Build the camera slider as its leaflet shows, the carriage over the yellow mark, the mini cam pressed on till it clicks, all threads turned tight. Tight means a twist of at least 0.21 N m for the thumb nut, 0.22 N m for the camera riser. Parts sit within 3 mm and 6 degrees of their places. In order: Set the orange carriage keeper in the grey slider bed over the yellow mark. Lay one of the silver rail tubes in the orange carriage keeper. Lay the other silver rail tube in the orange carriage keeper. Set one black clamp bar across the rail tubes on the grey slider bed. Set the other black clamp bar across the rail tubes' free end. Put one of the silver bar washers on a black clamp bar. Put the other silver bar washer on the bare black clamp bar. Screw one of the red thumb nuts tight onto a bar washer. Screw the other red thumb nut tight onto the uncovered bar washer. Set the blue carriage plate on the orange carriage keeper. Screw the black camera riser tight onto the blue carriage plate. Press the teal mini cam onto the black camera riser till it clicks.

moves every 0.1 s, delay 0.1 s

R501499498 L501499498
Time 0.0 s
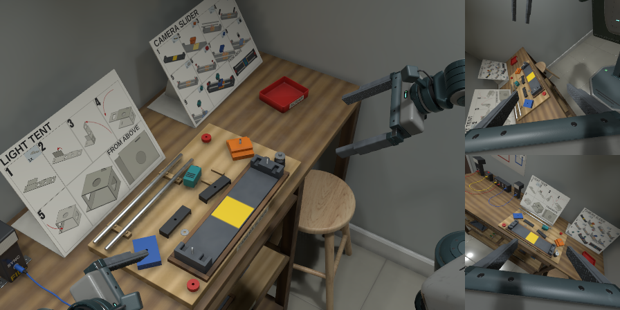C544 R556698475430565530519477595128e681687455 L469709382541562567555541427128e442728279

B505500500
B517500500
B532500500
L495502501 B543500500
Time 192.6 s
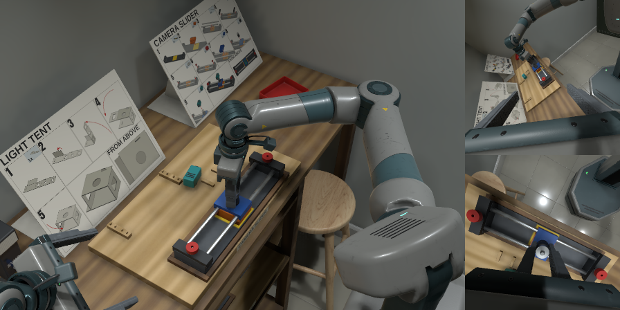C544 R499774489500600500476500403031e582711506 L445709394541562566555541427128e419727290

hold
R501499499501504500500
R501499498500523500500
R500499498500546500500e498498501
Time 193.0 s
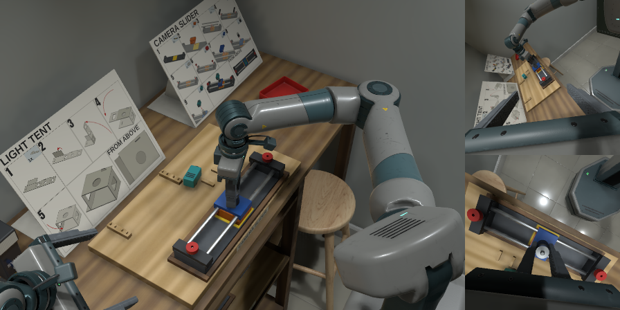C544 R499774489500600500475500403031e582711506 L445709394541562566555541427128e419727290

R500499498500564500500
R500499498500572500500
R500499499500574500500
R501499499500574500500
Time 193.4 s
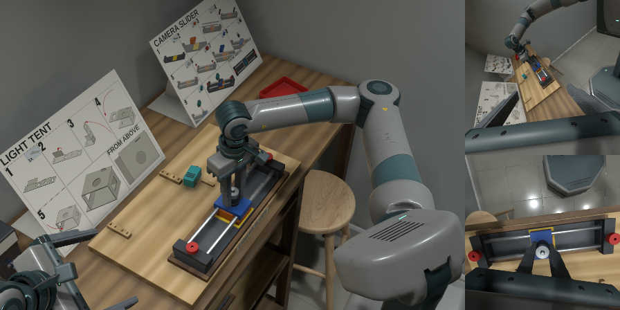C544 R499774489500600500419500441031e582710506 L445709394541562566555541427128e418728290

R501499499500574500500
R501500499500574500500
R501500499500575500500e498500500
R501500499500575500500
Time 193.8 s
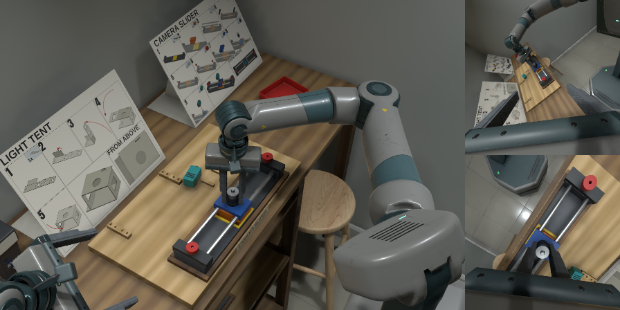C544 R499774489500600500402500521031e582711506 L445709394541562566555541427128e418728290

R501500499500575500500
R501500499500574500500
R501500499500574500500
R501500499500574500500e497501500
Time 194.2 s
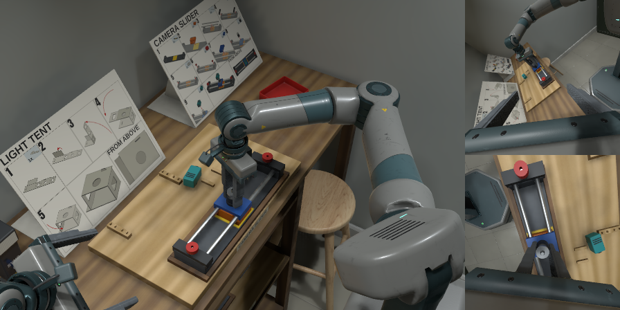C544 R499774489500600500451500587031e582711506 L445709394541562566555541427128e419728290

R501500499500575501500
R501500499500575501500
R501500499500574500500
R501500499500574500500
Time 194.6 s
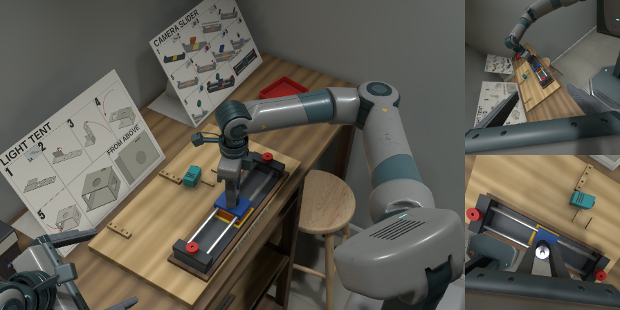C544 R499774489500600500533500594031e582711506 L445709394541562566555541427128e418728290

R501500498500574500500e496500500
R501500498500575500500
R501500499500575500500
R501500499500574500500
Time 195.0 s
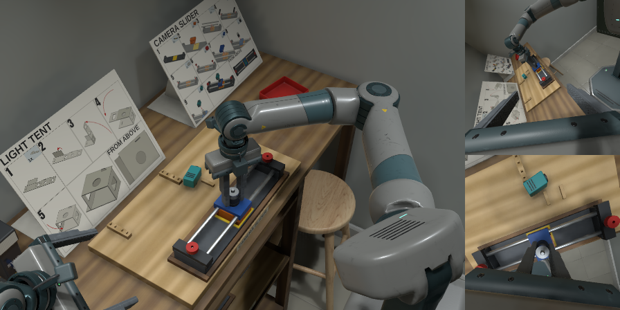C544 R499774489500600500593500538031e582711506 L445709394541562566555541427128e418728290

R501500499500574500500
R501500499500574500500e497500500
R501500499500575500500
R501500499500571500500
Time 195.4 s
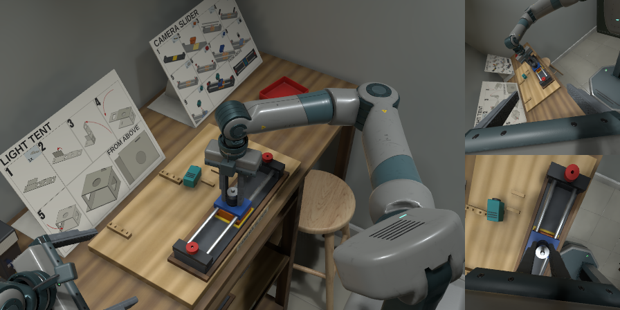C544 R499774489500600500590500456031e582712506 L445709394541562566555541427128e418728290

R501500499500551500500
R501500499500528500500
hold
hold
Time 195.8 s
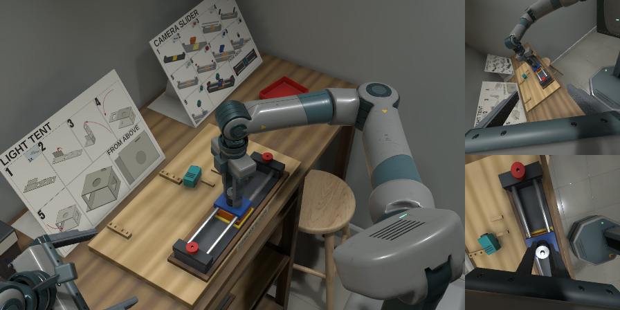C544 R499775489500600500553500415031e582712506 L445709394541562566555541427128e418728290

hold
hold
R501500498500500500514
hold
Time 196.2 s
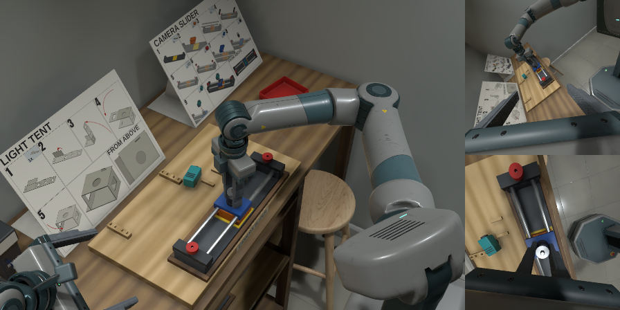C544 R499775489500600500552500415032e582712506 L445709394541562566555541427128e418728290

hold
hold
R500498499501487500500
R500498499501465500500
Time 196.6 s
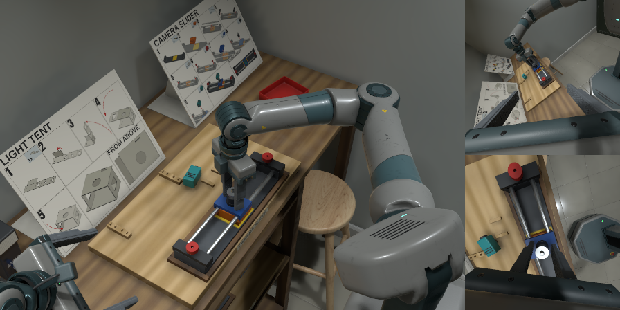C544 R499775489500600500552500415045e582712506 L445709394541562566555541427128e418728290

R500499499500444500500
R500499499500432500500e497499500
R500499499500428500500
R501498499500427500500
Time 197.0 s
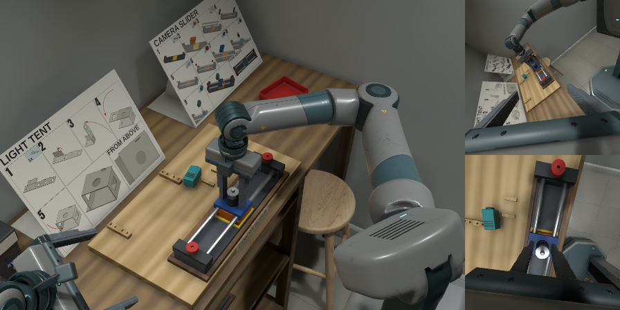C544 R499775489500600500591500459045e582712506 L445709394541562566555541427128e418728290

R501498499500427500500
R501498499500427500500
R500499499500427500500e497499500
R500499499500427500500
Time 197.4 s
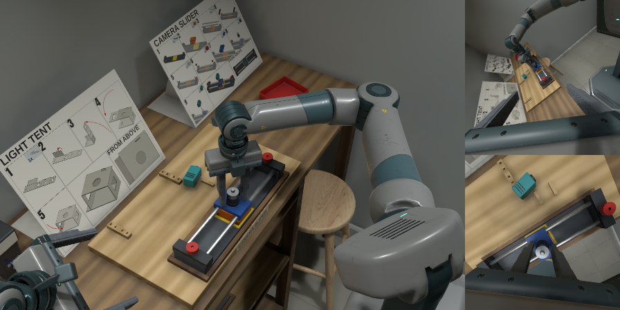C544 R499775489500600500592500540045e582712506 L445709394541562566555541427128e419728290

R500499498500427500500
R501498498500427500500
R501498498500427500500
R501498499500427500500e500496501
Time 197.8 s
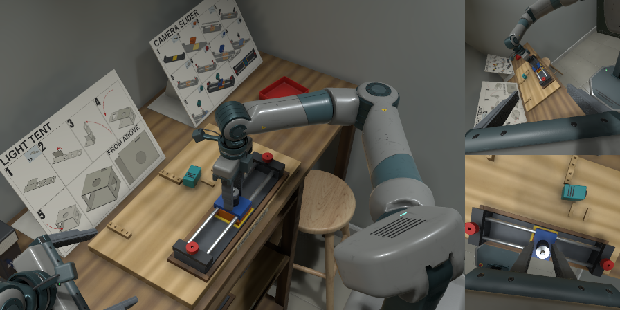C544 R499775489500600500532500595045e582712506 L445709394541562566555541427128e419727289

R500499499500427500500
R500499499500427500500
R500498499500427500500
R501498499500427500500
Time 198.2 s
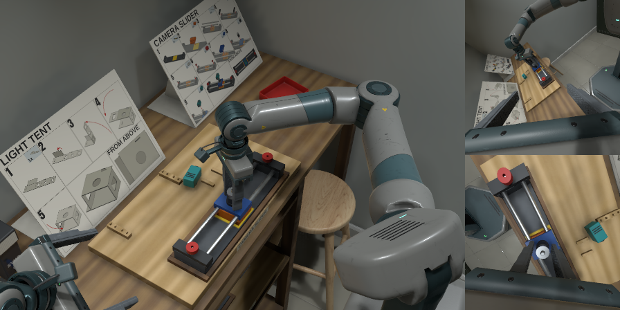C544 R499775489500600500452500587045e582711506 L445709394541562566555541427128e418728290

R501498499500428500500
R501499499500442500500
R500499499500464500460
R500499499500484500460
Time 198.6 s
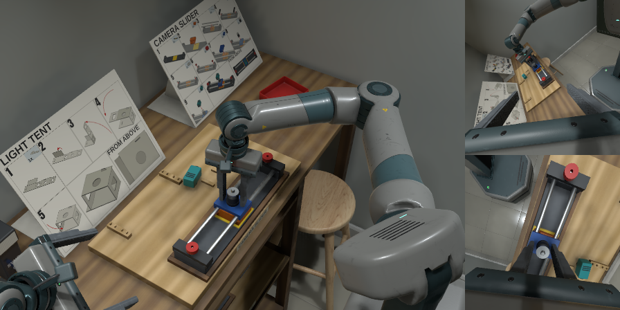C544 R499774489500600500405500530042e582711506 L445709394541562566555541427128e418728290

R501499499500495500469
hold
hold
R501499498500515500500
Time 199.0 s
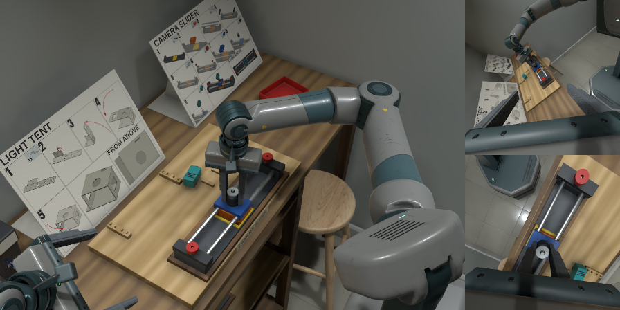C544 R499775490500600500403500522031e582711506 L445709394541562566555541427128e418728290

R500499498500536500500
R500499498500556500500e495499500
R500499498500566500500
R501499499500569500500
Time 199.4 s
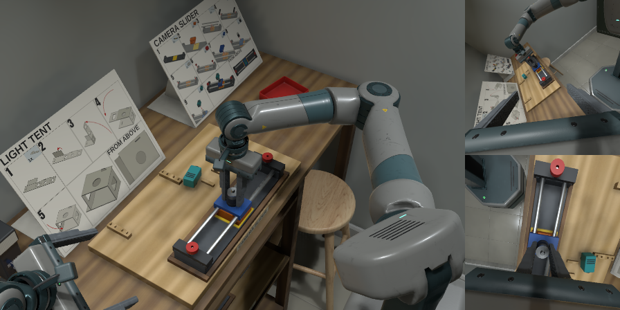C544 R499775489500600500419500559031e582711506 L445709394541562566555541427128e418728290

R501499499500570500500
R501499499500571500500
R501499499500571500500
R501500499500571500500e496500500
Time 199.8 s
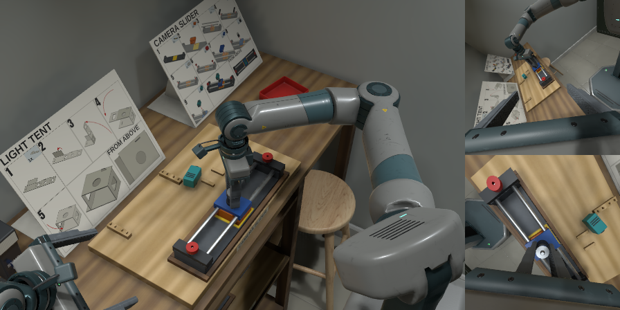C544 R499775489500600500486500599031e582711506 L445709394541562566555541427128e418728290

R501500499500571500500
R501500499500571500500
R501500499500571500500
R501500499500571500500
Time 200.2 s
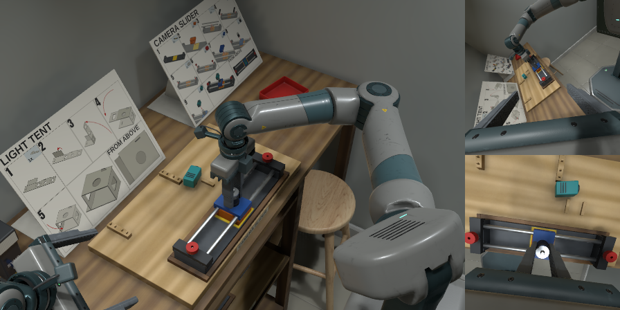C544 R499775489500600500562500579031e582711506 L445709394541562566555541427128e418728290

R501500499500570500500e497501500
R501500499500557500500
R501500499500535500500
hold
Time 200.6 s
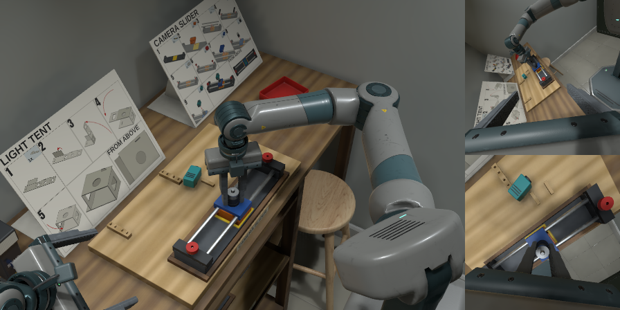C544 R499775489500600500598500517031e582712506 L445709394541562566555541427128e418728290

hold
hold
hold
R501500499500501500526
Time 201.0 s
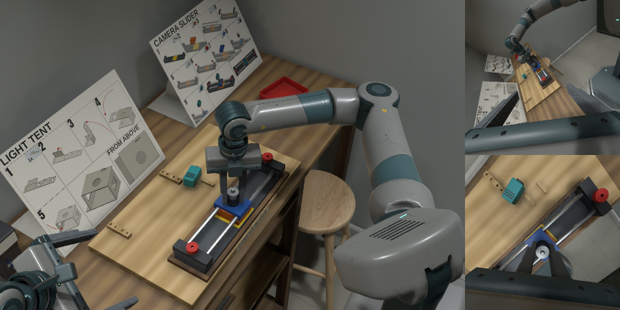C544 R499775489500600500599500511031e582712506 L445709394541562566555541427128e418728290

hold
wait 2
R500498498
hold
hold
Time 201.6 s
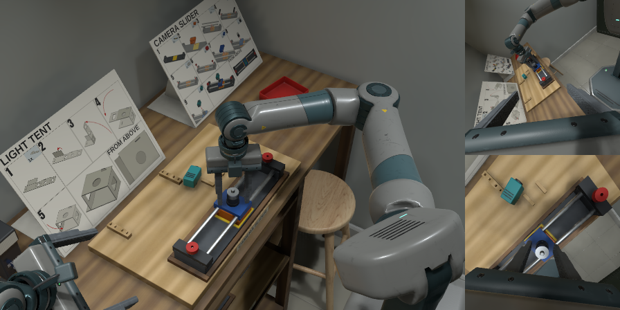C544 R499775489500600500600500510057e582712506 L445709394541562566555541427128e418728290

hold
R500499499500500500460
R500499499500500500460
R500499499500500500460
R501499499500500501490
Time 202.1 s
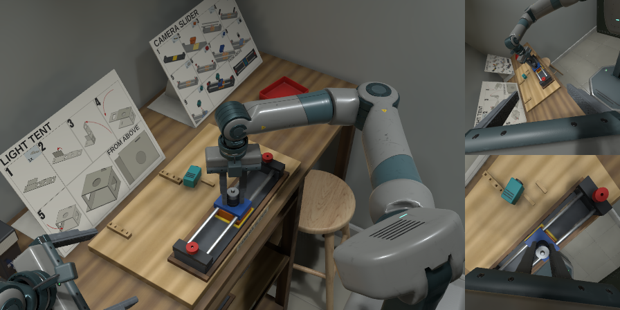C544 R499775489500600500600500510031e582712506 L445709394541562566555541427128e418728290

R501499499500503500490
R501499499501514500490
R500499499501524500500
R500499499501523500500
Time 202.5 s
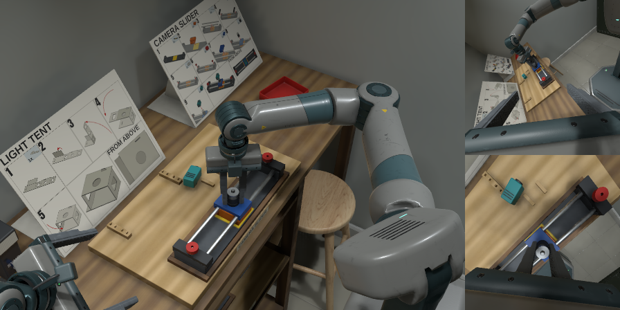C544 R499775489500600500600500507031e582712506 L445709394541562566555541427128e418728290

hold
hold
hold
hold
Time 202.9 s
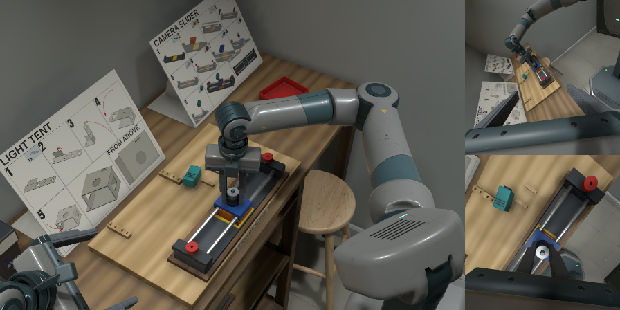C544 R499775489500600500599500490031e582712506 L445709394541562566555541427128e418728290

R501499499500503501525
hold
hold
hold
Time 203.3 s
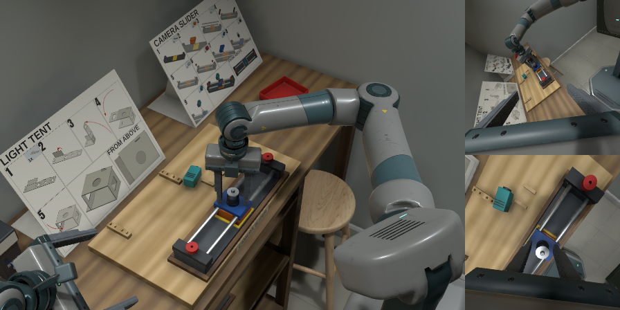C544 R499775490500600500599500488056e582712506 L445709394541562566555541427128e418728290

hold
hold
R500492498
R500483498
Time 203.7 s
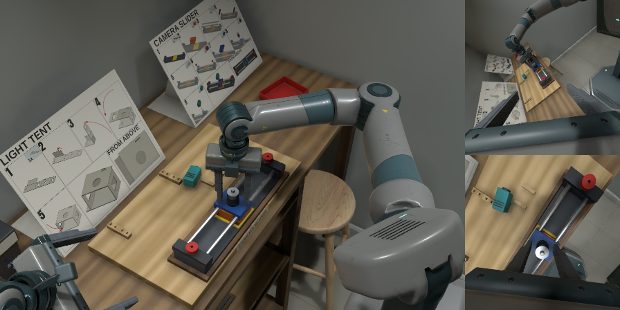C544 R499775489500600500599501487056e583712506 L445709394541562566555541427128e418728290

R500468498
R499459500500497500500
R493465508500483499500
R487479515500466499500e482494501
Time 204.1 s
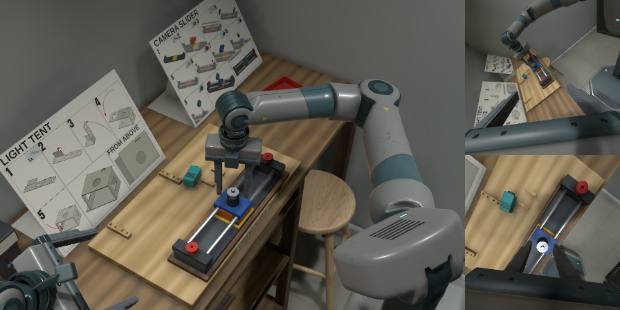C544 R499765490499600500599501489056e582710506 L445709394541562566555541427128e418728290

R482494521500451499500e482496501
R481503522500443500500e481501500
R481506522500440500500e482504500
R482508521501438500513e484503500
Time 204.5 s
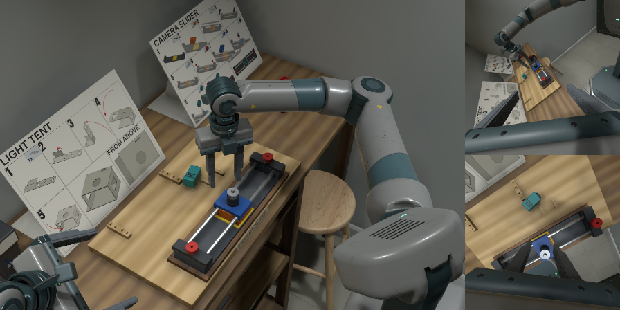C544 R493763496500600500591500541056e577708507 L445709394541562566555541427128e418728290

R482509521501438501500e483503500
R482509522501438501500
R482509522500438501500
R481508522500438500500
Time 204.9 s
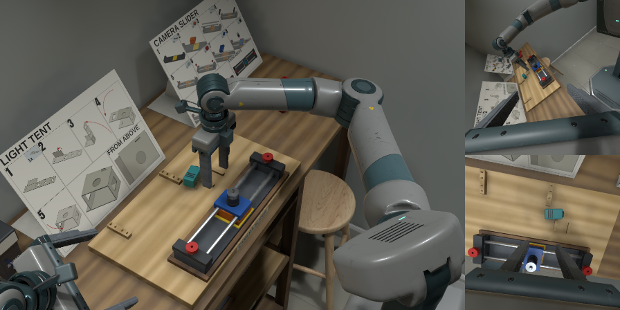C544 R487767504500600500543500590069e572709507 L445709394541562566555541427128e418728290

R482509521500438500500
R482509521501438500500
R482509521501438501500
R482508521501439501500
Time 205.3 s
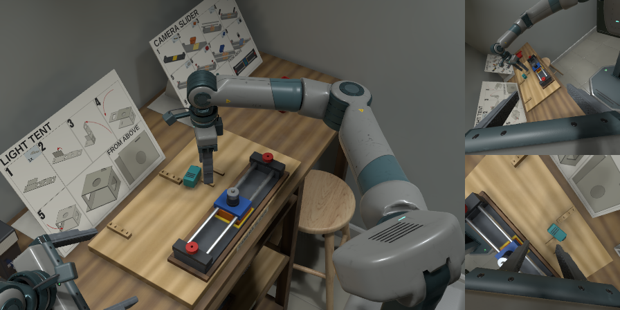C544 R480770511501600499474501597069e566711506 L445709394541562566555541427128e418728290

R482507521500439501500
R482506521501441500500e477500496
R485503517501451500500e480499496
R489501512501464500500e483497497
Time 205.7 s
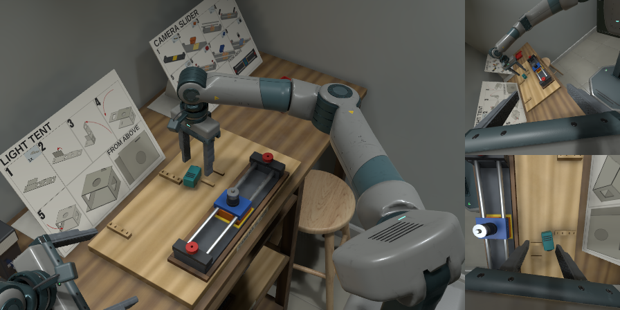C544 R474772519500600499419501559069e559712505 L445709394541562566555541427128e418728290

R494500506501479500500
hold
hold
hold
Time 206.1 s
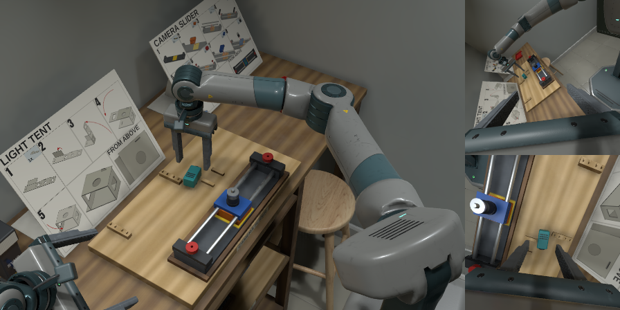C544 R472773521500600500407500537069e556711505 L445709394541562566555541427128e418728290

hold
R499502494500501501470
R498506491
R498513491
R498517494
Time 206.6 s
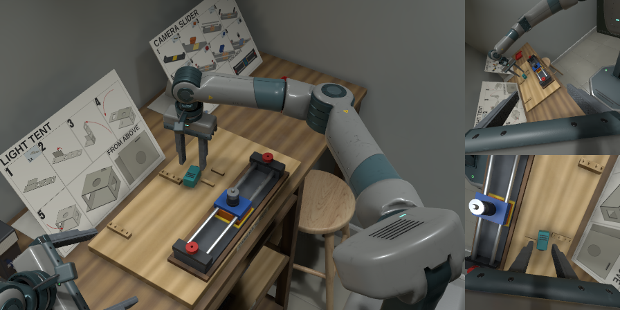C544 R472774520500600500407500537039e556711505 L445709394541562566555541427128e418728290

R499520497
R500520499
R501518499
R501513499
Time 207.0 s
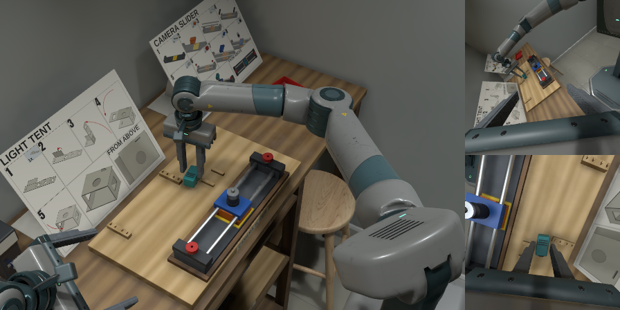C544 R471780519500600500407500537039e556714504 L445709394541562566555541427128e418728290

R501508498
R500505498
hold
R500501499
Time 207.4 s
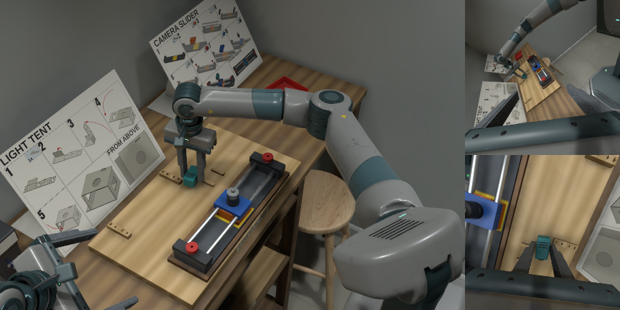C544 R471784519500600500407500537039e556716504 L445709394541562566555541427128e418728290

hold
R501499499500500500461
hold
hold
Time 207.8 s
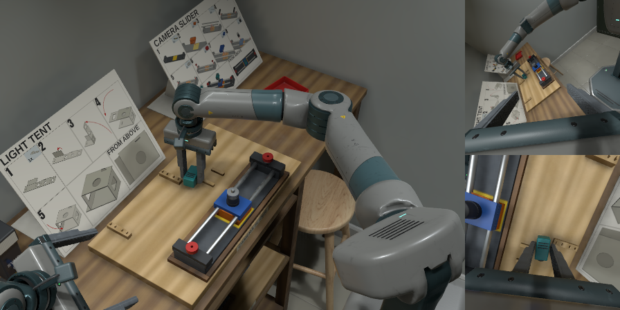C544 R471785519500600500407500537031e556716504 L445709394541562566555541427128e418728290

hold
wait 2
R501490498
R502483497500502500500
R507474492500512500500
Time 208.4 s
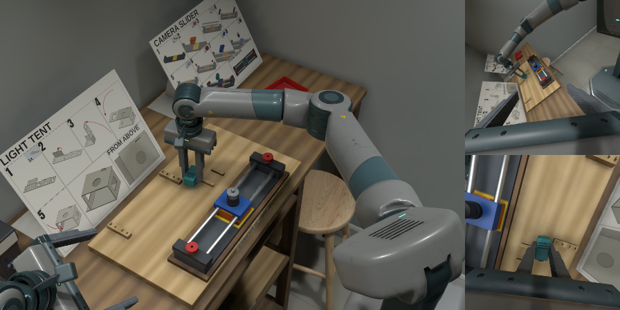C544 R471784519500600500407500537031e556716504 L445709394541562566555541427128e418728290

R512471486500524500500
R517470481500535500500
R520471478500540500500
R521473476499542500500
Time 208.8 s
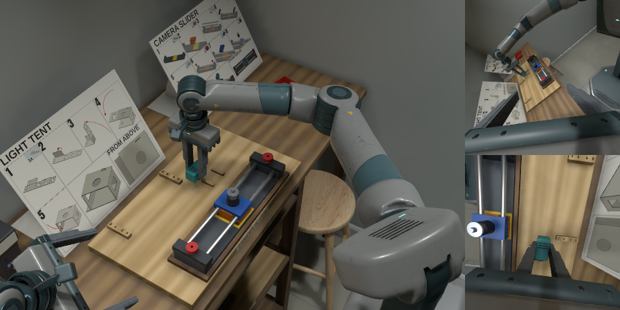C544 R475775515499600500421499561031e559713505 L445709394541562566555541427128e418728290

R522475476499542500500
R522476475499542499500
R523477475499542499500
R524478474500542499500
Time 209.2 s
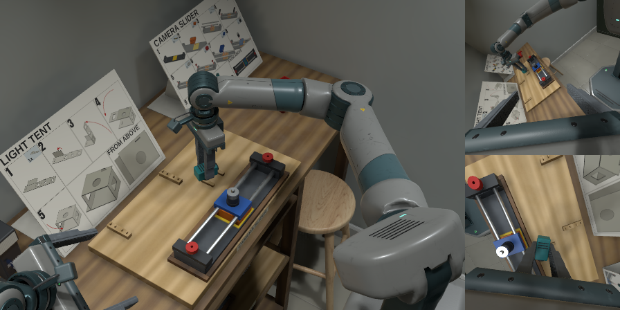C544 R482767507500600500457500591031e566711506 L445709394541562566555541427128e418728290

R524479474500542500500e517492501
R524480473500542500500e516491501
R524481473499543500500
R525484472499543500500
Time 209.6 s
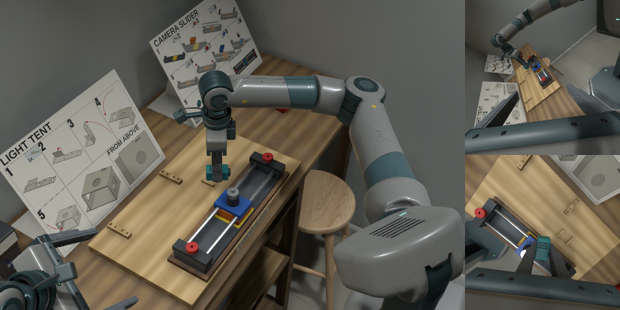C544 R490761499499600501504499600031e573708507 L445709394541562566555541427128e419727290

R525486473499541500500
R521489476499533499500
R516493483500524499500
R509498489500514499500
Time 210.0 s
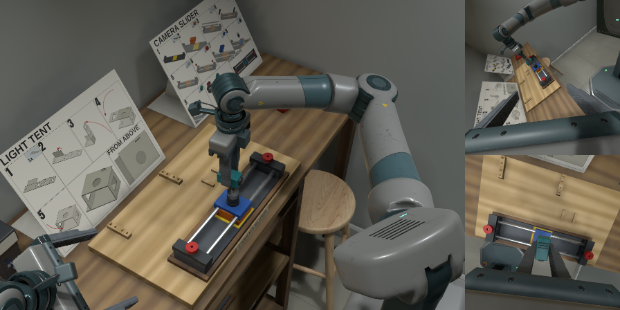C544 R497757491500600500546500589031e579706507 L445709394541562566555541427128e418728290

R504501495
R501502498
R501502499
hold
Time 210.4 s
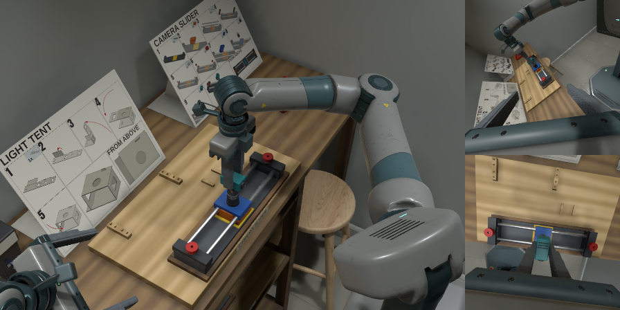C544 R499757490500600500554500584031e580706507 L445709394541562566555541427128e418728290

hold
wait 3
R500500498499500500500
R500502498
R500505498
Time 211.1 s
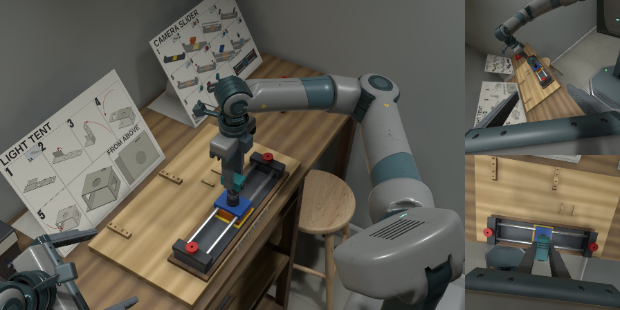C544 R499758490500600500554500584031e580707507 L445709394541562566555541427128e418728290

R500507498
R501508499
R501507499
R501504499
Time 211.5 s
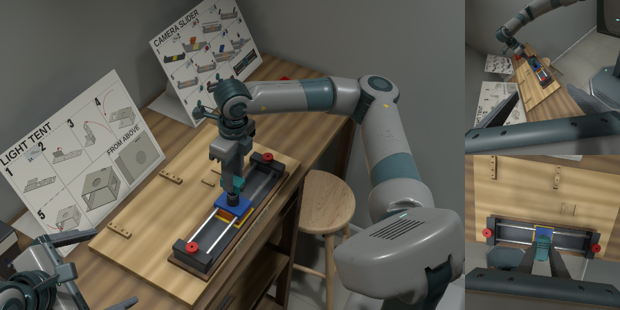C544 R498760489500600499554500584031e580707507 L445709394541562566555541427128e418728290

R500502498
R500500498
hold
hold
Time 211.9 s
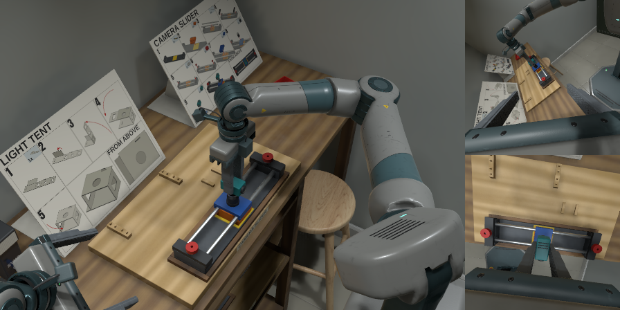C544 R499762489500600500554500584031e581708507 L445709394541562566555541427128e418728290

R500502499
R500505499
R500507499
R500509499
R500510499
R500511499
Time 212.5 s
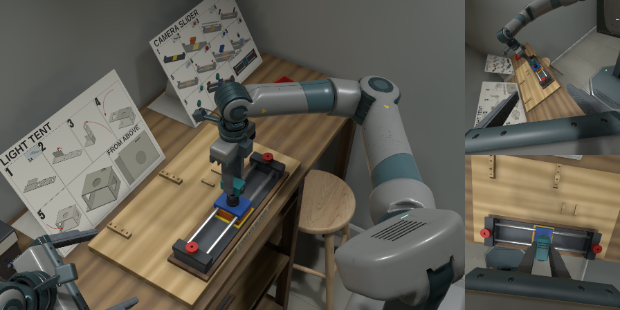C544 R499762489500600500554500584031e581708507 L446709393541562567555541427128e419728290

hold
hold
R500507498
R500504498
R500501498
